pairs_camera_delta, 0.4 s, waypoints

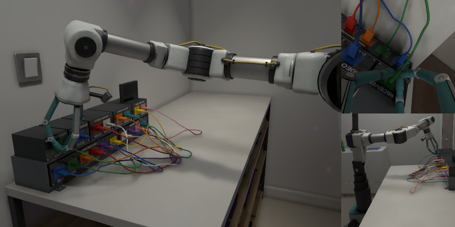R -292 91 744, -31 87 37, -31 28 -91, 7, tips 0 -14 199, 8 6 199, -3 5 199. Base. Camera 393, -1 -97 -25

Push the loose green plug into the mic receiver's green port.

position x=+5 y=-3 z=-2 rotation rx=+0.1 ry=-0.1 rz=+0.0 grip=+5 thumb thumb_x=+0 thumb_y=-4 thumb_z=-1 index index_x=+1 index_y=+1 index_z=-1 middle middle_x=-3 middle_y=+0 middle_z=-1
